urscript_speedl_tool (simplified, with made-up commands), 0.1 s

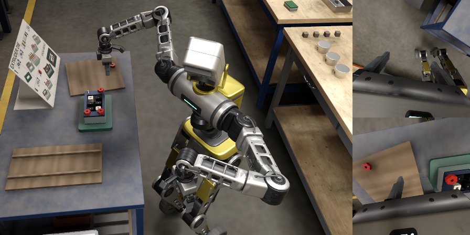R -288 1195 1521, 0 100 0, 22 0 -97, 42. L 87 1139 739, 0 100 -1, -38 1 93, 110. Base. Camera 1320, 4 71 71, 100 -6 0

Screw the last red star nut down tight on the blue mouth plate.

right: speedl(in_tool([0.097, -0.240, 0.007, 0.01, 0.03, -1.17]), a=5)
right: rq_move(158)
left: speedl(in_tool([0.000, 0.000, 0.000, 0.00, 0.00, 0.00]), a=5)
left: rq_move(1)
set_base([0.000, 0.000, 0.00])
